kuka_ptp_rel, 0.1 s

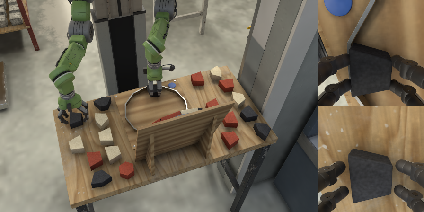R joints 24 -13 39 75 136 126 32, 426 -348 34, 0 0 -100, 18 98 0, 62, tips 18 -39 147, 18 39 147, -18 39 147, -18 -39 147. L joints -28 -21 45 79 135 127 -32, 385 33 42, 0 0 -100, 97 -26 0, 47, tips 18 31 146, 18 -32 146, -18 -32 146, -18 31 146. Torso joints 826. Base. Camera 1368 -289 1161, -60 21 -77, 33 94 0

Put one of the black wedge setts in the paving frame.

R: GRIP(52.5)
L: GRIP(47.3)
L: SET_index({index_x 0.0, index_y -2.1, index_z 0.0})
L: SET_middle({middle_x 0.0, middle_y -2.1, middle_z 0.0})
L: SET_ring({ring_x 0.0, ring_y 2.2, ring_z 0.0})
